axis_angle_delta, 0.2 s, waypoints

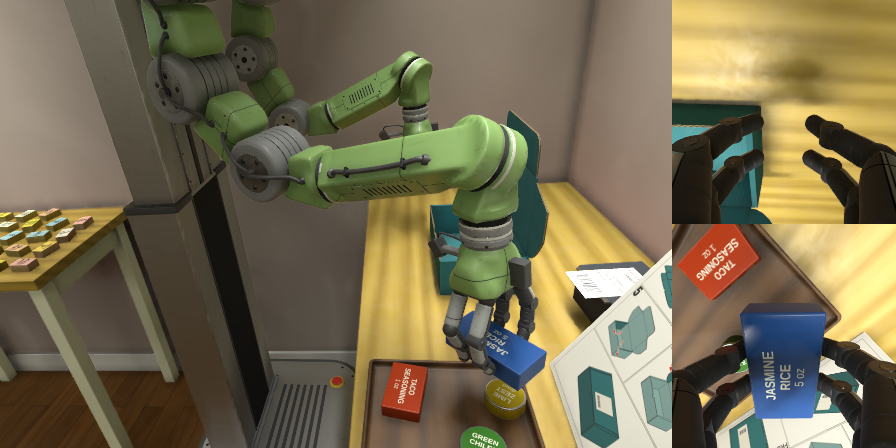R 478 -391 114, 9 -11 -99, 72 69 -1, 53, tips 19 -34 146, 18 35 146, -18 34 146, -18 -35 146. L 422 169 135, 8 0 -100, 0 100 0, 36, tips 18 26 147, 18 -26 146, -18 -26 146, -18 26 147. Base. Camera 366 -829 521, -15 88 -44, 99 12 -10

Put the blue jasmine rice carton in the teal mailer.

right position: 1.1 5.1 0.4; rotation: 0.06 -0.05 1.00 6.9; gripper: 3.8; thumb: 0.0 1.0 -0.2; index: 0.0 -1.5 -0.3; middle: 0.0 -1.5 -0.3; ring: 0.0 1.5 -0.3
left position: 0.0 0.0 0.0; rotation: -1.00 -0.09 -0.01 0.1; gripper: 3.6; thumb: 0.0 0.0 0.0; index: 0.0 0.0 0.0; middle: 0.0 0.0 0.0; ring: 0.0 0.0 0.0
base: 0.0 0.0 0.0
